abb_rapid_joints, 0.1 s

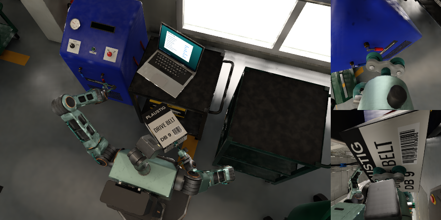R joints 34 38 58 100 -70 -16 -49, 357 -67 419, 61 76 20, 12 16 -98, 0. L joints 157 38 -10 124 19 23 85, 523 479 658, 65 26 -71, -57 -45 -69, 40. Torso joints 316. Camera -128 -243 2262, 35 16 -92, 31 -95 -5
T_ROB_R: MoveAbsJ [34.5,37.6,57.7,100.0,-70.3,-15.7,-48.7], vmax, fine, tool0;
T_ROB_R: g_MoveTo 0.0;
T_ROB_L: MoveAbsJ [157.1,37.7,-9.7,124.3,19.0,23.4,85.0], vmax, fine, tool0;
T_ROB_L: g_MoveTo 40.0;
Set_torso [316.2];

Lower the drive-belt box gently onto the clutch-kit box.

T_ROB_R: MoveAbsJ [29.0,30.5,67.5,93.5,-71.5,-11.4,-49.8], vmax, fine, tool0;
T_ROB_L: MoveAbsJ [157.0,37.8,-9.7,124.4,18.9,23.7,84.9], vmax, fine, tool0;
Set_torso [317.5];
